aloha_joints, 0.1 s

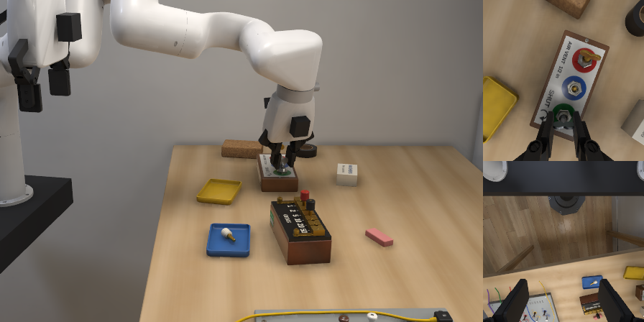R joints 42 -11 2 111 0 80 -136, 362 -37 298, 0 0 -100, 0 100 0, 89. L joints 34 61 -63 73 38 78 97, 680 411 73, -13 22 -97, 85 52 1, 26. Camera 777 -885 520, -14 93 -34, 99 15 2
[0.590, 1.068, -1.108, 1.270, 0.671, 1.357, 1.700, 0.29, 0.740, -0.200, 0.027, 1.936, 0.005, 1.404, -2.375, 1.00]

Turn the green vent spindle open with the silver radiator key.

[0.546, 1.091, -1.105, 1.206, 0.688, 1.427, 1.840, 0.22, 0.740, -0.200, 0.027, 1.935, 0.005, 1.405, -2.375, 1.00]
